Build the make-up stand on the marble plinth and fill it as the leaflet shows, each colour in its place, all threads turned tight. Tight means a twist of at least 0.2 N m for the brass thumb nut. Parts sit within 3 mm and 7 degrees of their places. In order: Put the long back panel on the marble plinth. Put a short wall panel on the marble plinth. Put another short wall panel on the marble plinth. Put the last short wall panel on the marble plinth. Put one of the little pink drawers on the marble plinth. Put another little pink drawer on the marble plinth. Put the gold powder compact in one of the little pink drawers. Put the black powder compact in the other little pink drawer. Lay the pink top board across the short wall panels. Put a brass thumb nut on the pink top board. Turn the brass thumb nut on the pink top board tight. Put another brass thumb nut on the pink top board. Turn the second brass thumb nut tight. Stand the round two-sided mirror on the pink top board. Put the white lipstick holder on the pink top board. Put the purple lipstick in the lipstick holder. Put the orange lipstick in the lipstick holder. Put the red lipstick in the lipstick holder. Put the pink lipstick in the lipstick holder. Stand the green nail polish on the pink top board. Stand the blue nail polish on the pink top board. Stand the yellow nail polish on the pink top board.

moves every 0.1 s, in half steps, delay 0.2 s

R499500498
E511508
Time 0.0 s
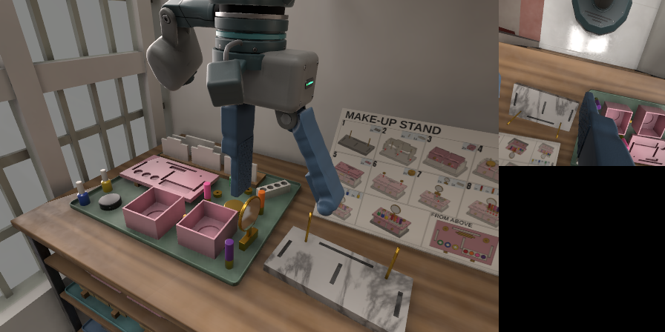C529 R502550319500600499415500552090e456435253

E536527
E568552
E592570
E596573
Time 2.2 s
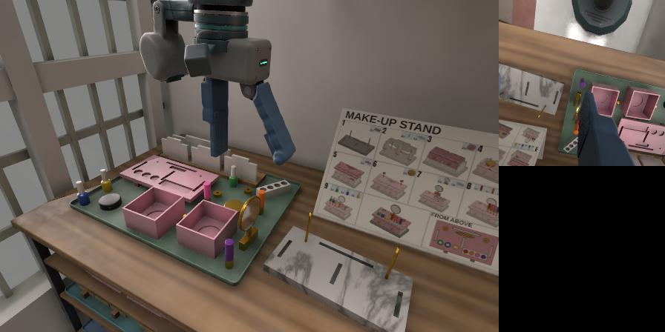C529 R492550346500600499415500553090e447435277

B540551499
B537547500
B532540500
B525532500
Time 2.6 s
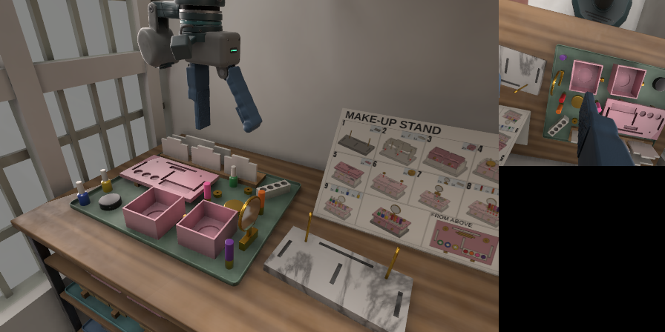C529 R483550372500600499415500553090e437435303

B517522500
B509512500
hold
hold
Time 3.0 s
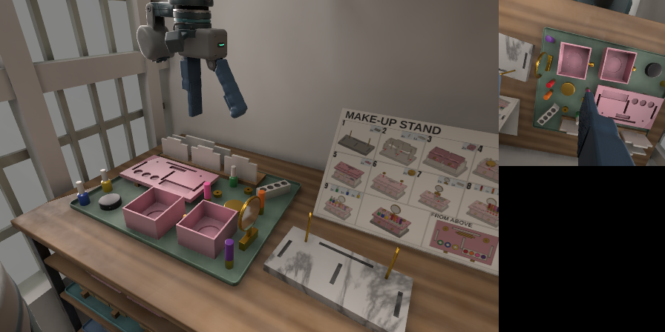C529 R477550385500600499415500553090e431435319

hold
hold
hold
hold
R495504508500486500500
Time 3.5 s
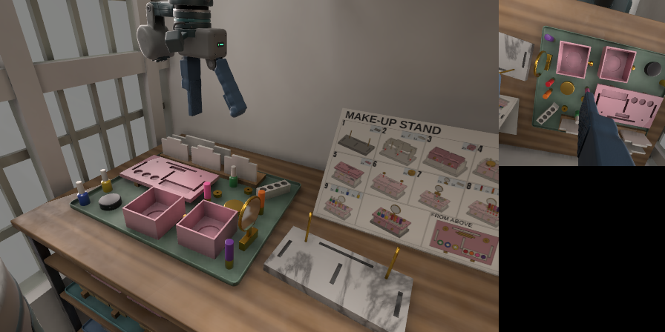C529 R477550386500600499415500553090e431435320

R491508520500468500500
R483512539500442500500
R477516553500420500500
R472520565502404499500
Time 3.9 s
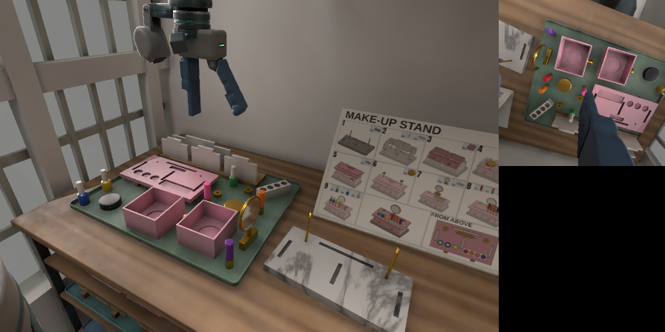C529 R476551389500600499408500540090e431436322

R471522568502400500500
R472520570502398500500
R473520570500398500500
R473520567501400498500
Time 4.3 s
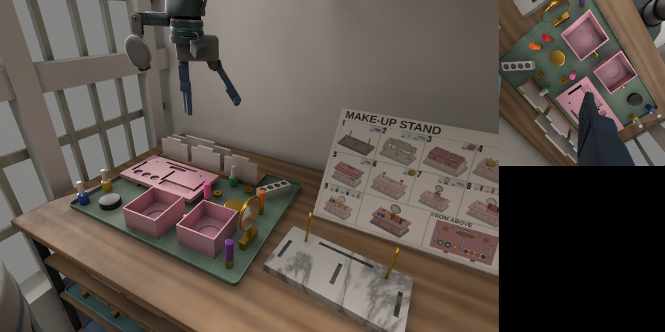C529 R471555402500600499403500474090e431440330

R474520559503408499500
R479514545503428500500
R487510529501452502500
R493504514500476500500
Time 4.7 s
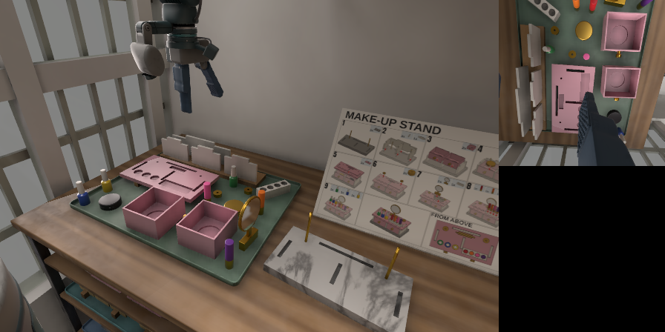C529 R466559415500600500441500419090e431446340

hold
hold
R501500497
hold
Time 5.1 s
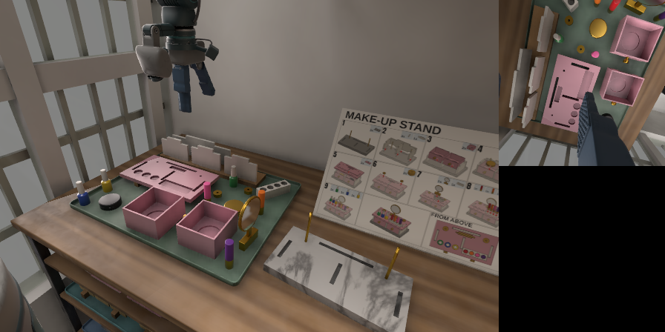C529 R465560418500600499455499411090e431448343

hold
hold
hold
R498502496
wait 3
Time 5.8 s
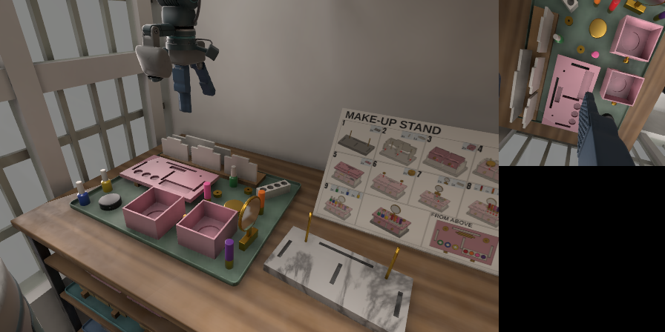C529 R465560418500600500454500411090e431448343

R498502514
R496502536
R492506569
R489514593502500499460
R492526607502500499460
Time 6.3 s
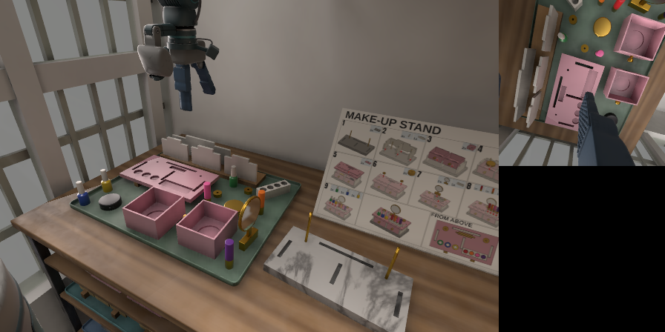C529 R464560423500600499454500411090e431450345

R500538610502500499460
R507554606
R513568597503502501460
R515584582503502501471
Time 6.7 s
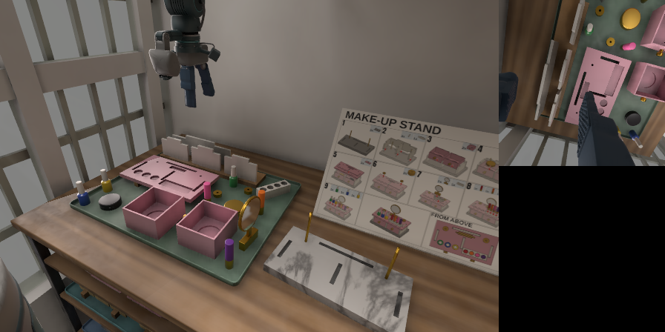C529 R464565445501600499454499411064e432465360

R516596570
R513604552
R511604535
R507582519
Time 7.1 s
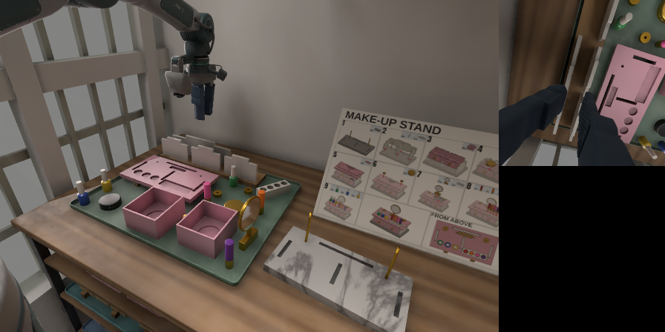C529 R467583461500600499453499412022e436491374

R503558510
R502526504
hold
hold
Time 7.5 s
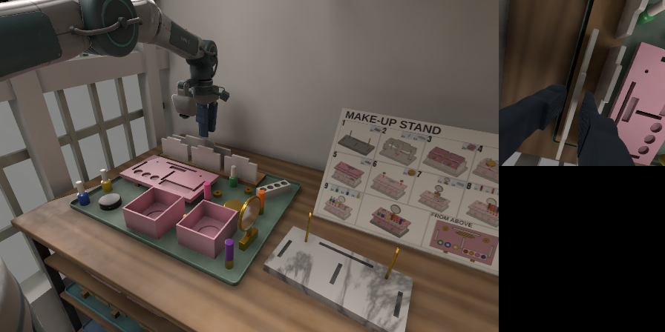C529 R468597465500600499453500412022e437509378

hold
R501506497
R501514497
R498528496
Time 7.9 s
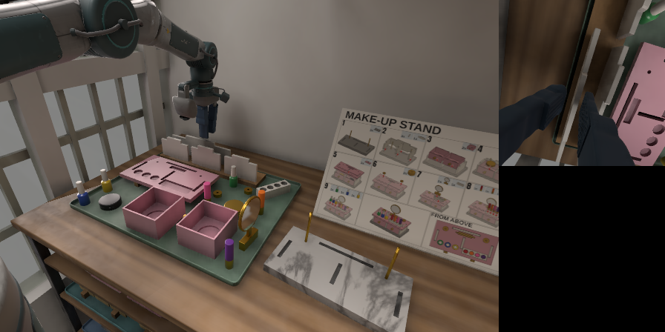C529 R468598465500600500453500412022e437509379

R498536496502498499500
R499542498
R502540499
R502532499
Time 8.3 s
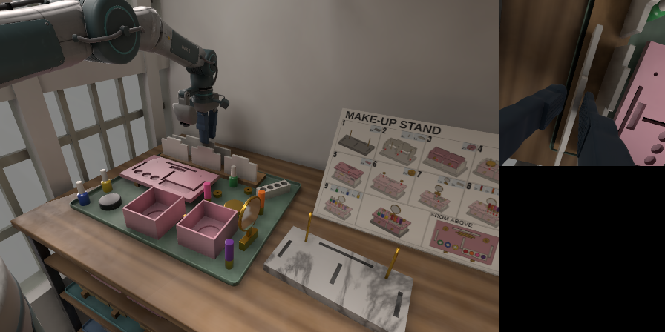C529 R468604465500600501454501411022e437512379

R502520499500500500500
R499510498
hold
hold
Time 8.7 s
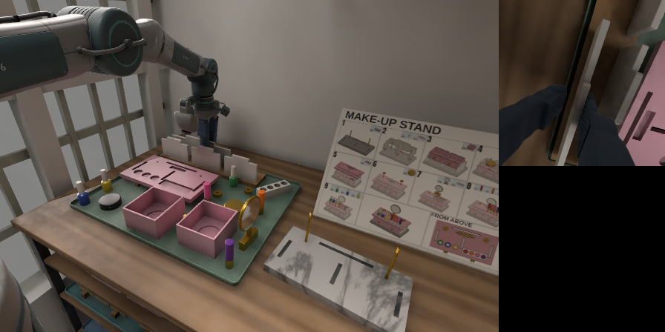C529 R468609466500600500454500411022e438517379

R499498498500500500478
hold
hold
hold
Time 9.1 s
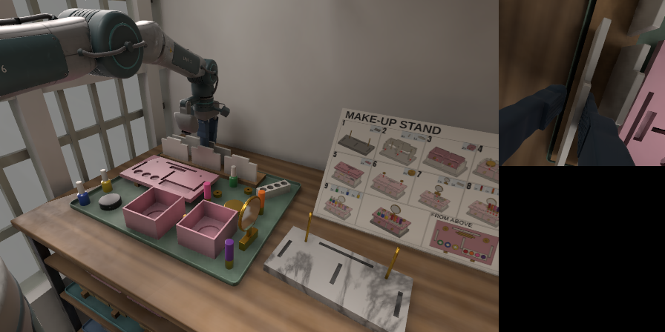C529 R468609466500600500454500411022e438518380

hold
hold
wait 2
R501488497
R501472497
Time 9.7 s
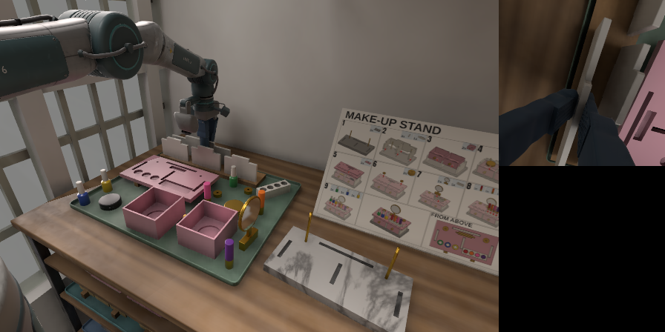C529 R468609466500600500454500411007e438518380

R504440494
R509420487
R527406469500502500500
R546410450
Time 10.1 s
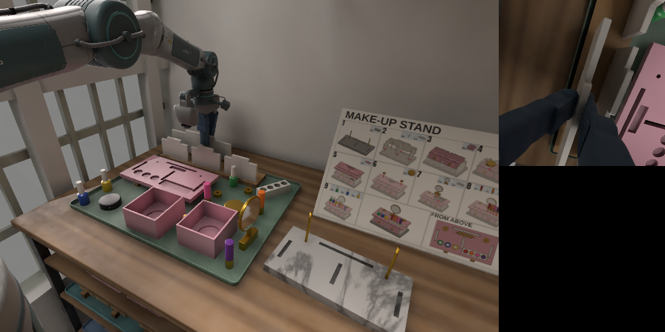C529 R469602465501600500454501411007e438514379

R570428430
R585450416498502501500
R594476408498504501500
R598488408
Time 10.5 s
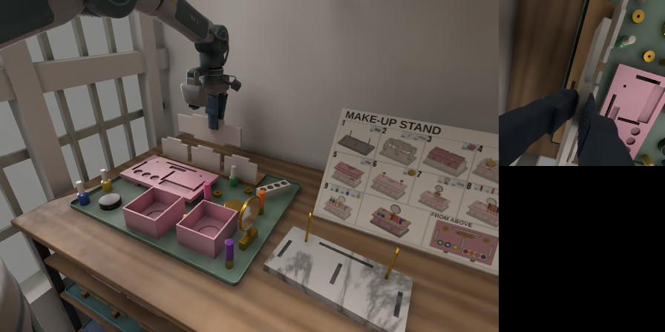C529 R479585455501600501453501412007e441494373

R600502408500504500500
R602508406
R599516407497504499500
R599520406
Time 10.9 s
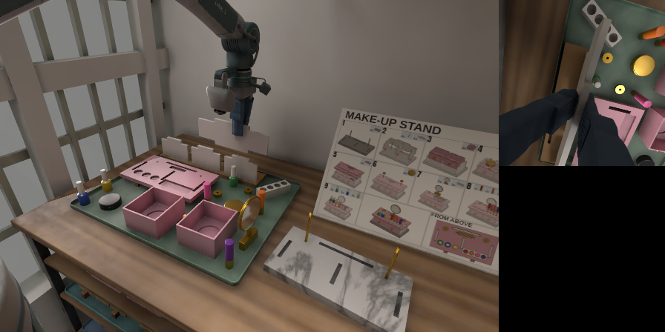C529 R499584437500600501451500413007e451483363

R597522407
R595522404500504500500
R591524402
R591526401499504498500
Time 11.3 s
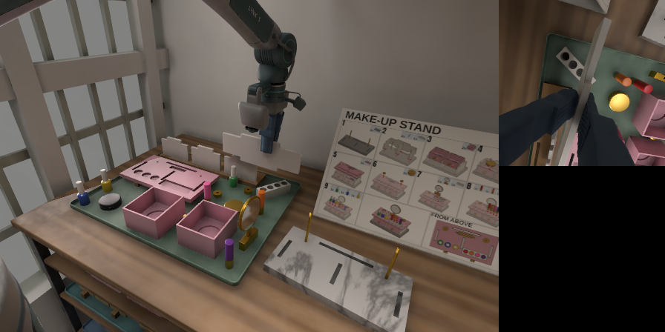C529 R519588418500600499450499414007e462481354

R587528400
R583528397499502498500
R580526393500504500500
R579524391
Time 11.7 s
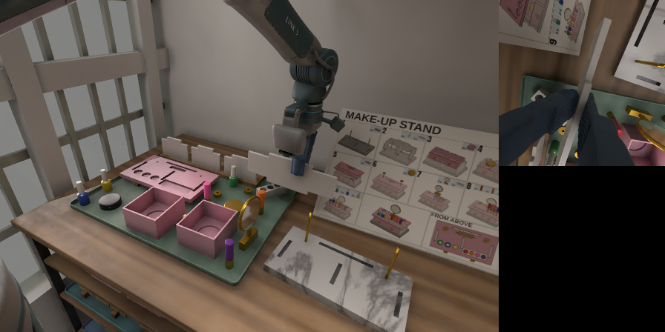C529 R538593398500600499448499415007e473482345

R576524390
R569524388497502499500
R562524388497504499500
R554522395
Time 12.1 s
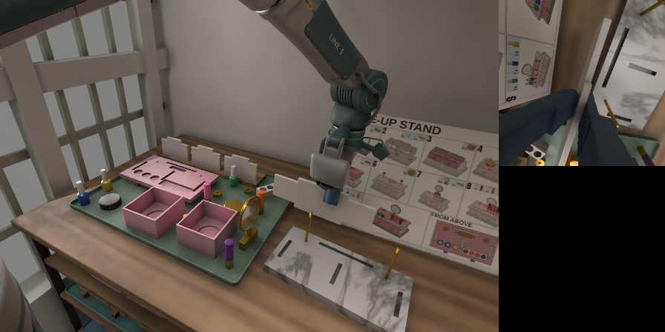C529 R552597378499600500446499416007e483485334

R538518419
R523512447
R508508476
hold
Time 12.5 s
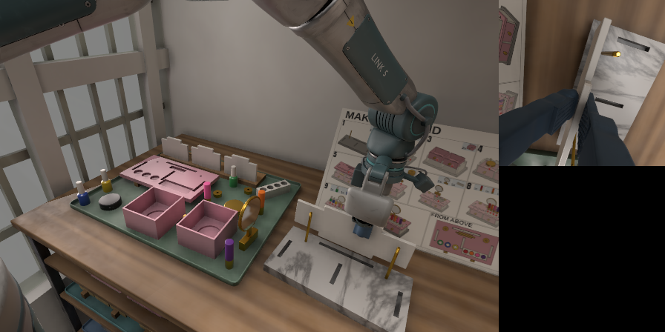C529 R564602356499600499445499417007e490488324

R497500499
R497498499
hold
hold
hold
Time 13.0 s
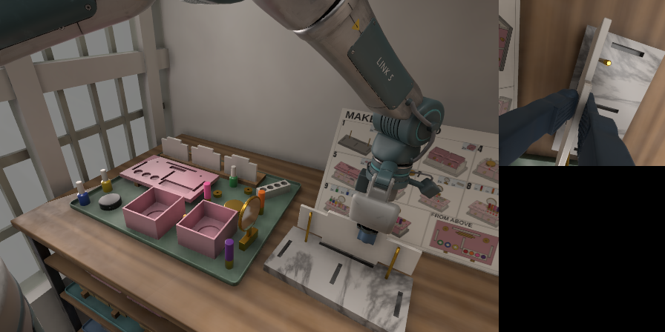C529 R565603354499600499445498417007e491489323

R494498502
hold
hold
hold
hold
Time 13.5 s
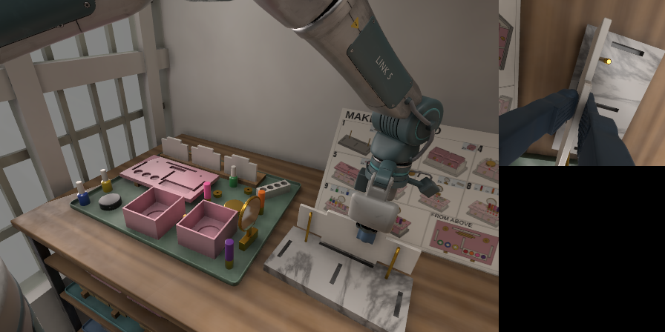C529 R564603355499600499445498417007e491488323

R497504499
R496508501
R497512502
R497512502
R497512499
R497510499502502499500
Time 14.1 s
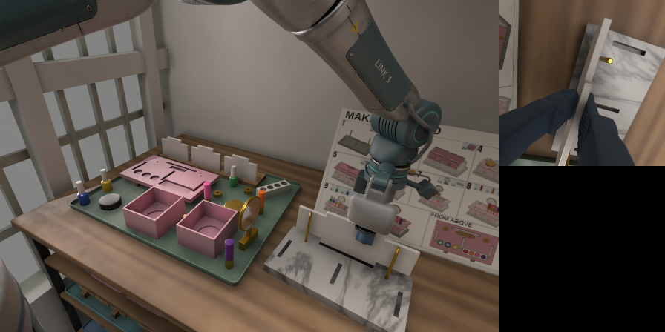C529 R564604355499600499445498417007e491489323

R497510499
R497512499
R497516499
R497520499
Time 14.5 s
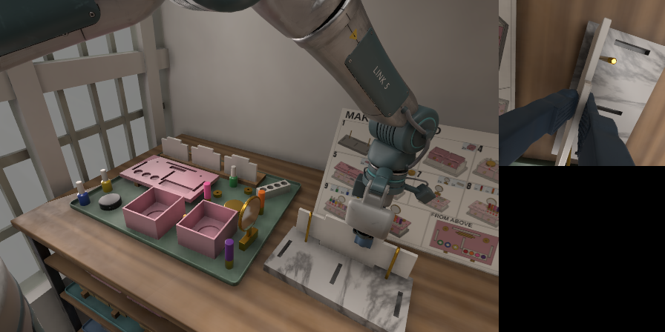C529 R564606355499600499444499417007e491490323

R500500500
R497500499
hold
hold
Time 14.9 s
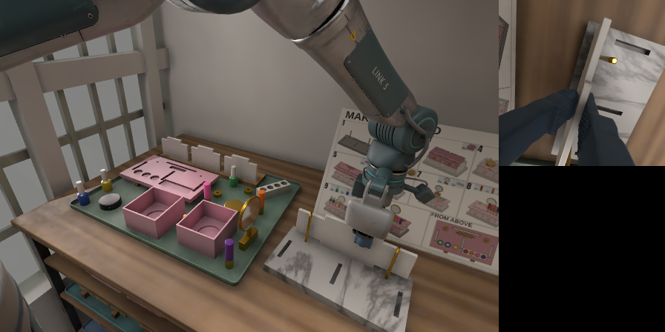C529 R564606355499600499444499417007e491490323

hold
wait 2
R497494499
R497488499
R497484499
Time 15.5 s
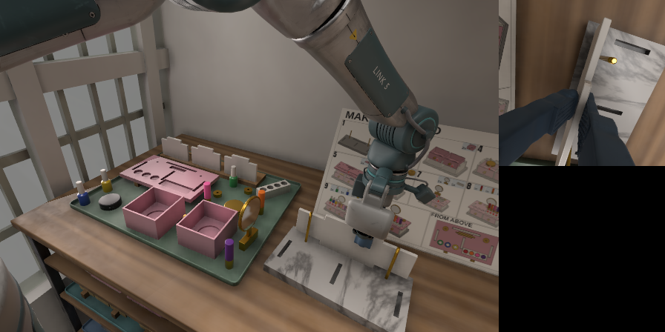C529 R564606355499600499444499417007e491490323

R497484499
hold
hold
hold
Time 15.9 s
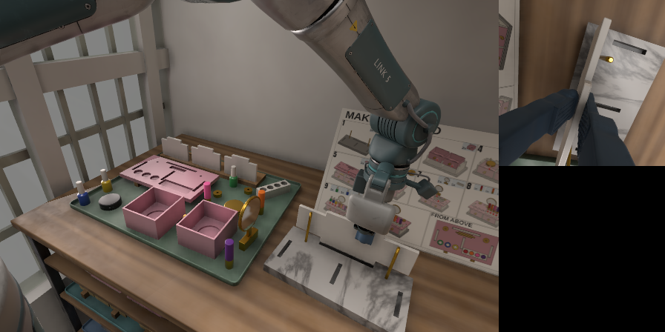C529 R564603355499600499444499417007e491488323

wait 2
R497504499
R497508499
R497510499
R497510499
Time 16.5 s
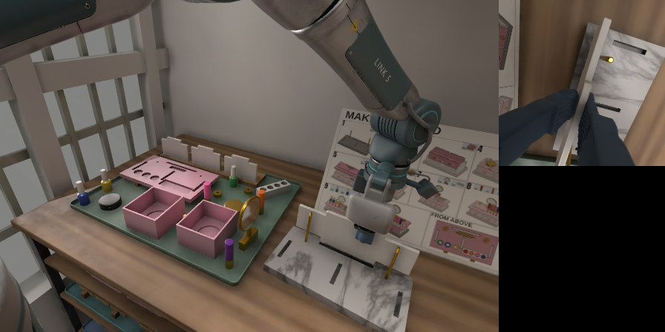C529 R564604355499600499444499417007e491488323

R497510499
R497512499
R497512499
R497512499
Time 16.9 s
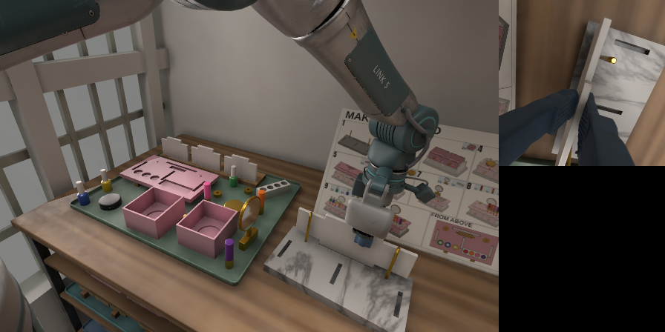C529 R564606355499600499444499417007e491490323

R497510499
R497510499
R497508499
hold
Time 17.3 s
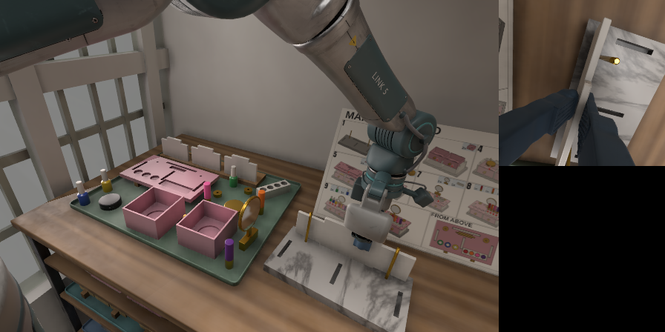C529 R564609355499600499444499417007e492491323

hold
R497500499
hold
hold
hold
R497500499500500500513
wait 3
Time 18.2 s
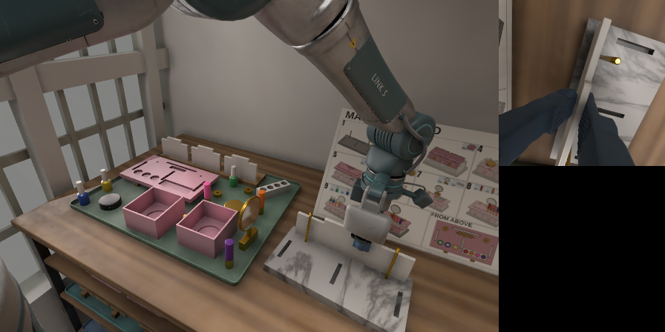C529 R564609355499600499444499417017e492492323

hold
R497494499
R496486498
R492464498
R486444500
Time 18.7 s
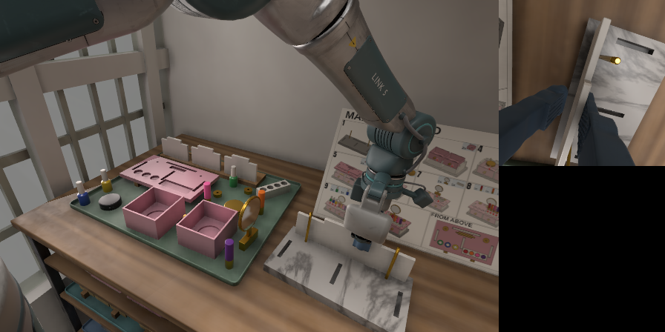C529 R564608355499600499444499417020e492491323

R464434514502498499500
R439442531
R415460553500496500500
R404478572
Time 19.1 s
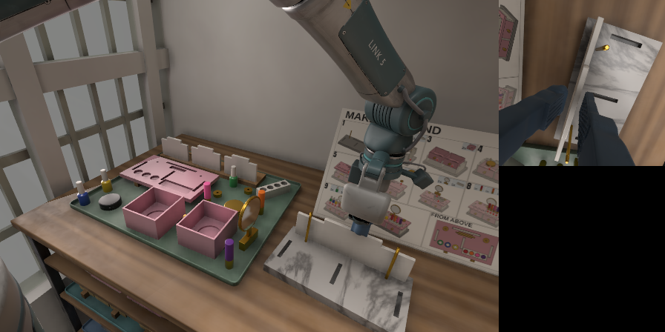C529 R559598357500600500445500416020e488483323

R400494585500496500500
R406500595500496500500
R411506600500496500500
R416508603501496502500
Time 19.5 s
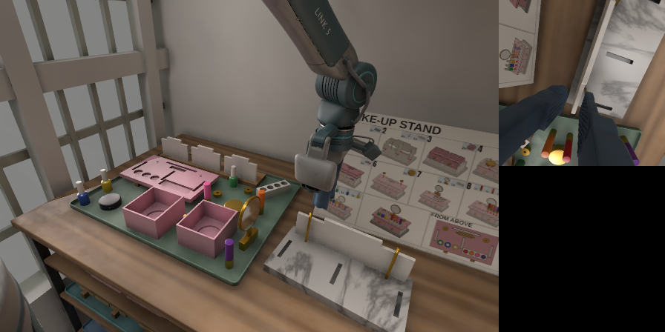C529 R541593372500600500447500415020e478472330

R421510606501494502500
R424508608
R426510612502496499500
R427510611502496499500
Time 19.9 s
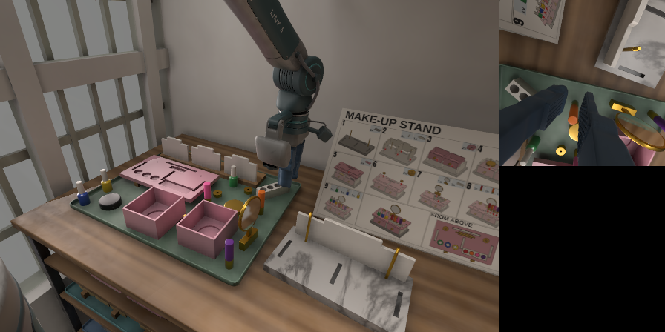C529 R525595393500600499450499414020e469473341

R430510611503496501500
R431508611503496501500
R432508610503496501500
R435506603
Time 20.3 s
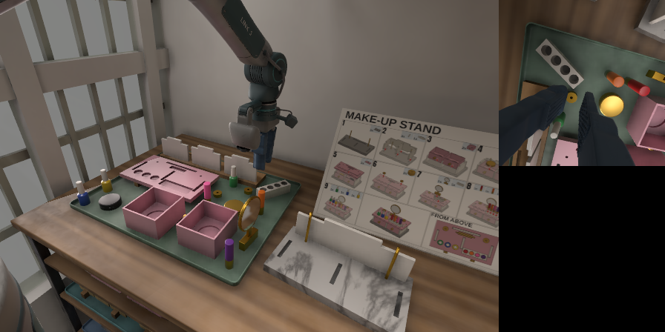C529 R511597416501600500452500412020e461478353

R449504579503496501500
R465504550
R482502523
R493502508
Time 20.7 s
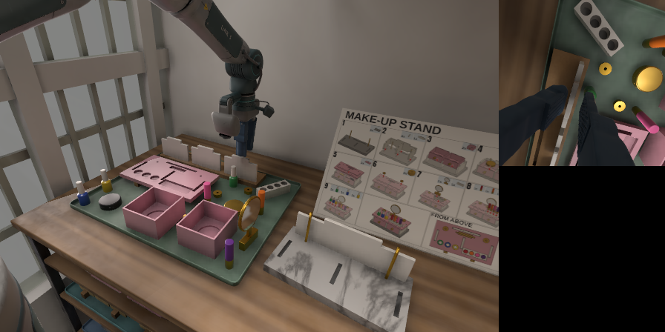C529 R499598435501600500454500411020e455488363

hold
hold
hold
hold
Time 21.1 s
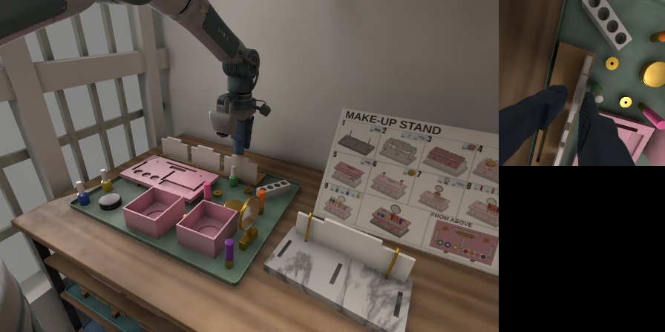C529 R498598437500600500454501411020e453489365

hold
R503500496
hold
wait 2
R499506498
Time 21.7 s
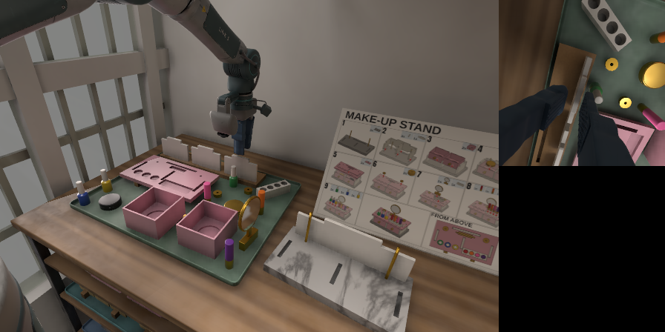C529 R498598437500600501454501411020e454489365

R498514496
R496526497
R497536499
R498542501
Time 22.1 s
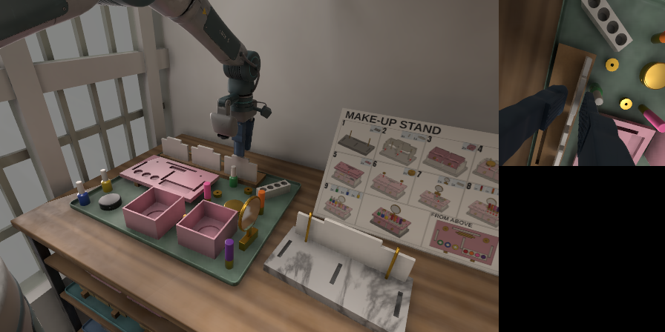C529 R498600437500600501454501411020e454490365

R500542500
R500532500
R500522500
hold
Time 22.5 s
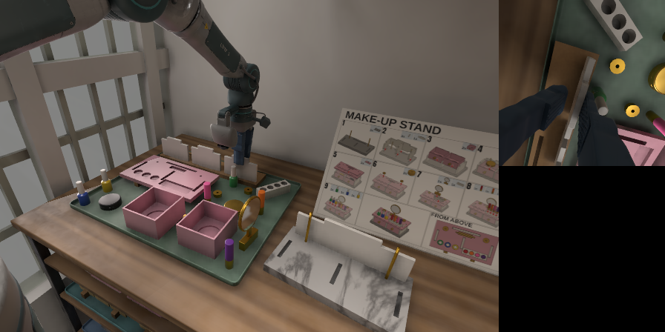C529 R498608437500600500454500411020e455495366

hold
hold
R499500498500500500480
hold
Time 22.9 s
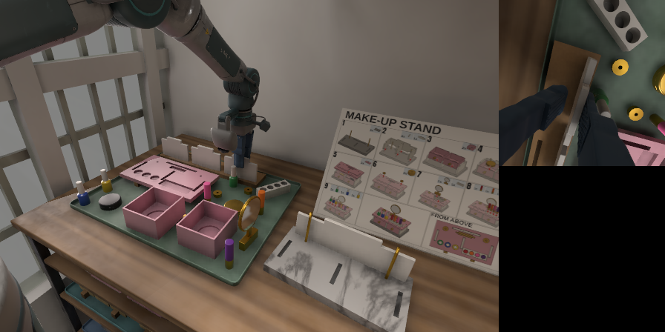C529 R498609438500600501454501411020e455497367

hold
R499502498
hold
hold
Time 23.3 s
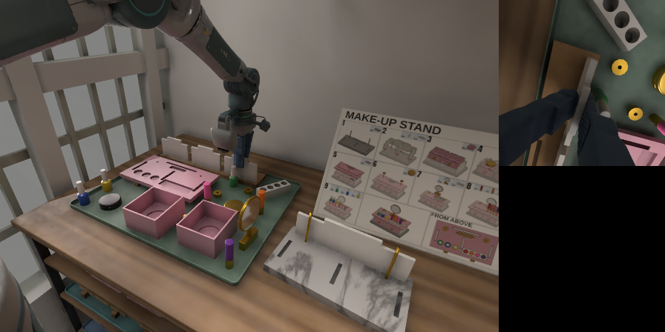C529 R498609437500600500454500411007e455497367

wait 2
R499488498
R499472498
R500440496500502500500
R501416493500504500500
R504392482500510500500
